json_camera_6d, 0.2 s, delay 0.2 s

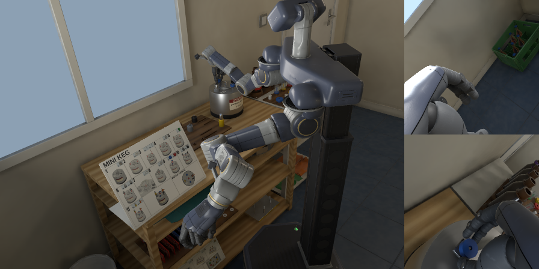R 100 -342 2027, 8 85 52, 48 -49 73, 26, tips 15 27 125, 24 67 126, 6 68 126, -10 43 56, -22 42 51. L -5 292 909, 9 85 52, 93 -26 27, 45, tips 15 -17 124, 24 -76 126, 7 -77 125, -10 -40 66, -21 -39 60. Base. Camera 979, -8 -85 -52
{"right": {"position": [0.100, -0.342, 2.027], "rotation": [-0.872, -0.191, 0.450, 0.482, -0.489, 0.727], "gripper": 0.026, "thumb": [0.015, 0.027, 0.125], "index": [0.024, 0.067, 0.126], "middle": [0.006, 0.068, 0.126], "ring": [-0.010, 0.043, 0.056], "little": [-0.022, 0.042, 0.051]}, "left": {"position": [-0.005, 0.292, 0.909], "rotation": [-0.365, -0.460, 0.809, 0.927, -0.260, 0.270], "gripper": 0.045, "thumb": [0.015, -0.017, 0.124], "index": [0.024, -0.076, 0.126], "middle": [0.007, -0.077, 0.125], "ring": [-0.010, -0.040, 0.066], "little": [-0.021, -0.039, 0.060]}, "base": [0.000, 0.000, 0.000]}

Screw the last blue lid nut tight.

{"right": {"position": [0.101, -0.342, 2.027], "rotation": [-0.923, 0.263, -0.279, -0.374, -0.452, 0.810], "gripper": 0.034, "thumb": [0.015, 0.023, 0.125], "index": [0.024, 0.071, 0.126], "middle": [0.006, 0.071, 0.126], "ring": [-0.010, 0.041, 0.062], "little": [-0.021, 0.039, 0.057]}, "left": {"position": [-0.005, 0.291, 0.909], "rotation": [-0.365, -0.461, 0.809, 0.927, -0.260, 0.270], "gripper": 0.044, "thumb": [0.015, -0.017, 0.124], "index": [0.024, -0.076, 0.126], "middle": [0.007, -0.077, 0.125], "ring": [-0.010, -0.041, 0.065], "little": [-0.021, -0.040, 0.060]}, "base": [0.000, 0.000, 0.000]}
